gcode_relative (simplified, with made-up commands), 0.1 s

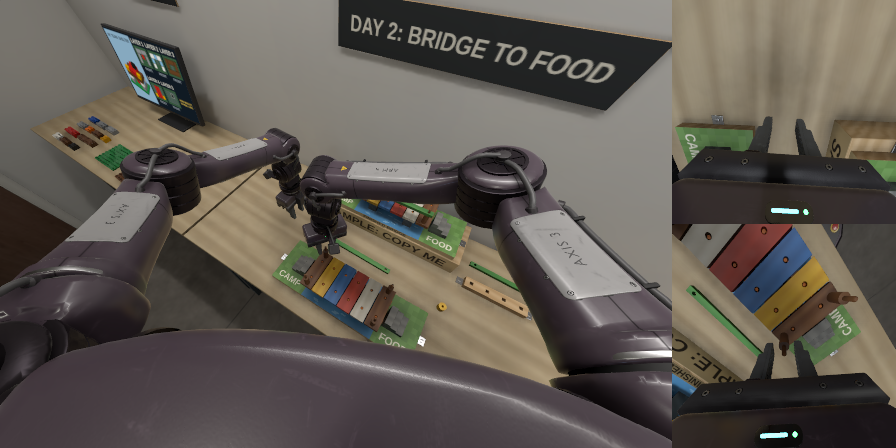R 438 85 137, -3 1 -100, -49 87 2, 28. L 596 218 90, 0 0 -100, 90 -44 0, 33. Base. Head 8 56. Camera 128 12 744, 55 7 -83, 13 -99 0

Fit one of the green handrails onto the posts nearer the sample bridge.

T1 G91 G1 X0.2 Y-10.4 Z12.1 A0.0 B0.0 C0.8 S33.4
T2 G91 G1 X-6.3 Y-15.2 Z-2.3
